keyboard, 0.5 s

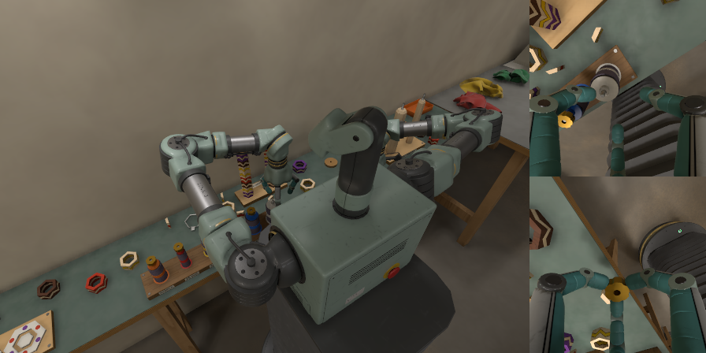R 346 857 833, 0 100 0, -49 0 -87, 25, tips 0 -21 132, 17 9 132, -19 9 132. L -4 773 703, 0 100 0, 91 0 42, 65, tips 0 41 143, 35 -20 142, -35 -20 142. Base. Camera 924, -5 69 72, 100 7 0

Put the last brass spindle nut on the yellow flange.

R> x15 B 0 -109 0.1
